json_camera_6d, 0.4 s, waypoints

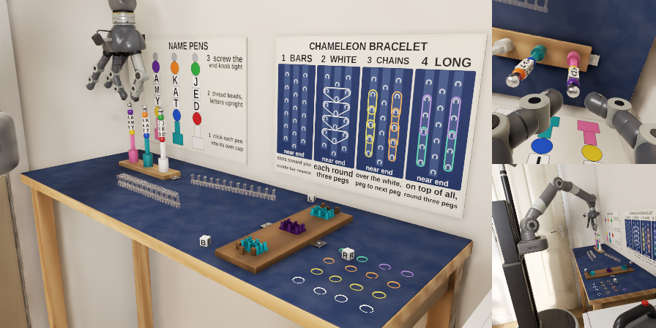R -319 -196 1213, 0 97 26, -82 -15 55, 21, tips 0 -23 176, 30 125 157, 0 21 178, -30 125 157. Base. Camera 336, 0 -97 -26
{"arm": {"position": [-0.319, -0.196, 1.213], "rotation": [-0.574, 0.214, -0.790, -0.819, -0.151, 0.554], "gripper": 0.021, "thumb": [0.000, -0.023, 0.176], "index": [0.030, 0.125, 0.157], "middle": [0.000, 0.021, 0.178], "ring": [-0.030, 0.125, 0.157]}, "base": [0.000, 0.000, 0.000]}

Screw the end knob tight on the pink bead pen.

{"arm": {"position": [-0.319, -0.183, 1.216], "rotation": [0.012, 0.260, -0.965, -1.000, 0.003, -0.011], "gripper": 0.021, "thumb": [0.000, -0.023, 0.176], "index": [0.030, 0.124, 0.158], "middle": [0.000, 0.021, 0.178], "ring": [-0.030, 0.124, 0.157]}, "base": [0.000, 0.000, 0.000]}
